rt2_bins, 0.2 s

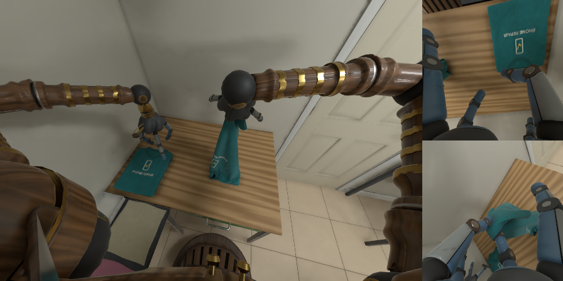R 631 6 1298, 70 -2 -71, -68 27 -68, 1, tips 0 -12 182, 116 0 177, 0 9 183, -115 0 177. L 573 399 1075, 0 0 -100, -56 83 0, 60, tips 0 40 179, 144 0 160, 0 -40 179, -146 0 158. Base. Head 11 49. Camera 114 17 1675, 64 12 -76, 18 -98 0

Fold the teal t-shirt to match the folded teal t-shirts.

0 144 130 113 128 130 128 255 128 128 128 128 128 128 128 128 128 128 128 128 128 128 128 128 128 128 177 128 128 128 128 128 128 128 128 128 128 128 128 128 128 128 128 128
